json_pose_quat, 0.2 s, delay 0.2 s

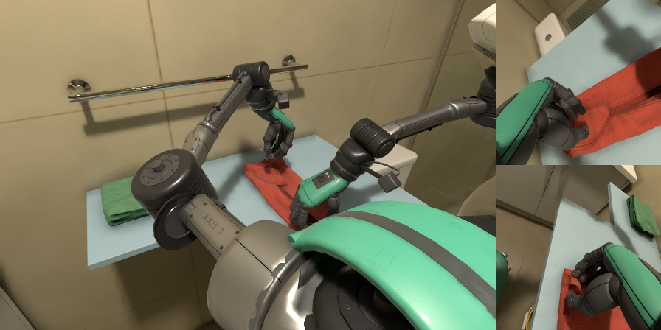R 335 11 28, -2 -9 -100, 32 94 -9, 24, tips 15 27 125, 21 66 126, 4 66 125, -13 67 122, -27 69 109. L 543 -3 98, -1 20 -98, -8 98 20, 16, tips 15 -31 124, 21 -62 125, 4 -63 125, -13 -63 122, -28 -65 110. Base. Camera 7 336 467, 76 -37 -54, -44 -90 0
{"right": {"position": [0.335, 0.011, 0.028], "rotation": [0.005, -0.161, -0.986, 0.046], "gripper": 0.024, "thumb": [0.015, 0.027, 0.125], "index": [0.021, 0.066, 0.126], "middle": [0.004, 0.066, 0.125], "ring": [-0.013, 0.067, 0.122], "little": [-0.027, 0.069, 0.109]}, "left": {"position": [0.543, -0.003, 0.098], "rotation": [0.002, 0.041, -0.994, -0.102], "gripper": 0.016, "thumb": [0.015, -0.031, 0.124], "index": [0.021, -0.062, 0.125], "middle": [0.004, -0.063, 0.125], "ring": [-0.013, -0.063, 0.122], "little": [-0.028, -0.065, 0.110]}, "base": [0.000, 0.000, 0.000]}

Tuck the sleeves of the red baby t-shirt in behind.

{"right": {"position": [0.336, 0.004, 0.027], "rotation": [0.004, -0.160, -0.985, 0.063]}, "left": {"position": [0.529, 0.062, 0.109], "rotation": [0.007, 0.099, -0.993, -0.060], "gripper": 0.030, "thumb": [0.015, -0.026, 0.124], "index": [0.021, -0.068, 0.125], "middle": [0.004, -0.067, 0.125], "ring": [-0.013, -0.068, 0.122], "little": [-0.028, -0.070, 0.110]}}
